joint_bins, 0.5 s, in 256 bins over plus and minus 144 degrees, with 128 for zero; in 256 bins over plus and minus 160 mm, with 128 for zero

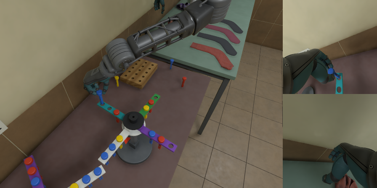R joints -30 12 -28 135 -41 -97 77, 282 -210 249, 0 0 -100, 57 -82 0, 60, tips 15 9 124, 21 84 125, 4 84 125, -12 85 122. L joints 38 66 -43 47 102 -46 -40, 547 682 286, -2 -2 -100, -100 5 1, 18, tips 15 -31 124, 24 -64 125, 6 -64 125, -10 -43 56. Torso joints 571. Base. Camera 369 1155 797, 2 -67 -74, -100 -4 2

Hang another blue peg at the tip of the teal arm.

128 128 128 128 128 128 128 159 128 128 128 128 128 128 128 128 128 128 128 128 129 121 130 118 129 129 120 10 128 128 128 128 128 128 128 128 128 128 128 128 128 128 128 128
